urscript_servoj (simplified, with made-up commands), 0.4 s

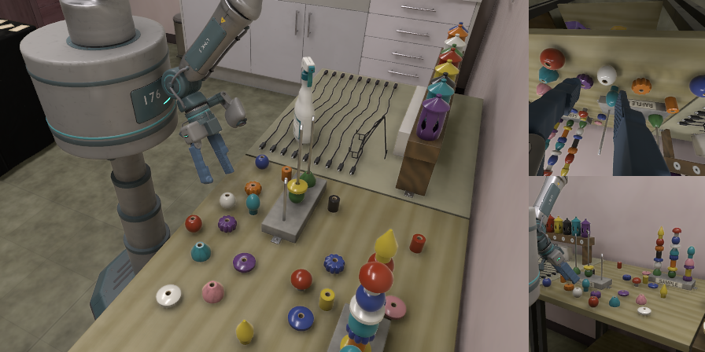R joints -11 77 142 15 -73 17, 365 0 92, 56 -15 -82, 26 97 0, 56. Torso joints 412. Base. Camera 829 -688 731, -36 69 -62, 89 46 0
servoj([-0.1833, 1.3465, 2.4829, 0.2619, -1.2695, 0.2900])
rq_move(97)
set_torso([0.412])
set_base([0.000, 0.000, 0.0000])

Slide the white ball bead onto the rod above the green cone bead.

servoj([-0.1690, 1.3855, 2.4631, 0.2530, -1.2878, 0.2843])
